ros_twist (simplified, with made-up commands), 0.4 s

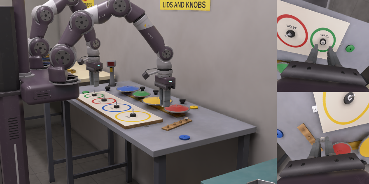R 447 -365 86, 1 -1 -100, 7 100 -1, 18. L 363 187 84, 0 1 -100, -6 100 1, 33. Base. Camera -447 -1621 512, 50 83 -24, 86 -52 -1

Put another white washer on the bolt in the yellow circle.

right_twist: {linear: {x: -0.144, y: 0.168, z: -0.003}, angular: {x: 0.00, y: 0.00, z: 0.00}}
right_gripper: {position: 0.012}
left_twist: {linear: {x: 0.000, y: 0.000, z: 0.000}, angular: {x: 0.00, y: 0.00, z: 0.00}}
left_gripper: {position: 0.033}
cmd_vel: {linear: {x: 0.000, y: 0.000}, angular: {z: 0.000}}
